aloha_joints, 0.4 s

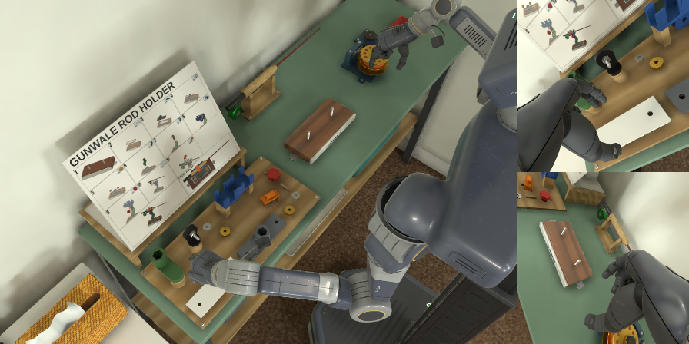R joints 91 57 -72 100 82 -81 -37, 417 -367 210, 0 1 -100, 79 61 1, 42, tips 15 8 125, 15 86 126, 6 43 74, -10 40 66, -21 39 60. L joints 74 8 -33 103 28 -80 -38, 404 398 82, 0 0 -100, -100 0 0, 68, tips 15 -6 124, 24 -88 126, 6 -88 125, -10 -40 66, -22 -39 60. Torso joints 660. Base. Camera 22 683 1252, 35 -42 -83, -77 -64 0
[1.293, 0.140, -0.568, 1.791, 0.488, -1.402, -0.665, 0.70, 0.015, -0.006, 0.124, 0.024, -0.088, 0.126, 0.006, -0.088, 0.125, -0.010, -0.040, 0.066, -0.022, -0.039, 0.060, 1.587, 0.996, -1.262, 1.751, 1.427, -1.411, -0.648, 0.44, 0.015, 0.008, 0.125, 0.015, 0.086, 0.126, 0.006, 0.043, 0.074, -0.010, 0.040, 0.066, -0.021, 0.039, 0.060, 0.660, 0.000, 0.000, 0.000]

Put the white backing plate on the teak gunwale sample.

[1.300, 0.126, -0.564, 1.778, 0.485, -1.386, -0.689, 0.71, 0.015, -0.006, 0.124, 0.024, -0.089, 0.126, 0.006, -0.088, 0.125, -0.010, -0.040, 0.067, -0.021, -0.039, 0.060, 1.618, 0.998, -1.268, 1.561, 1.510, -1.453, -0.969, 0.44, 0.015, 0.008, 0.125, 0.015, 0.086, 0.126, 0.006, 0.043, 0.074, -0.010, 0.040, 0.066, -0.021, 0.039, 0.059, 0.660, 0.000, 0.000, 0.000]
